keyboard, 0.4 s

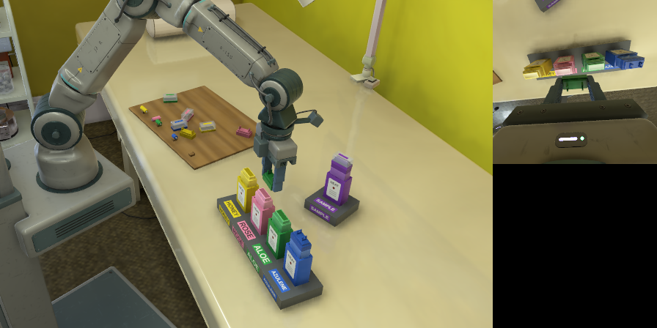R 88 681 882, 0 100 0, 38 1 -92, 47. Base. Camera 886, 3 59 81, 100 -4 0

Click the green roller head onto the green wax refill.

> d20 f9 s39 q2 x7
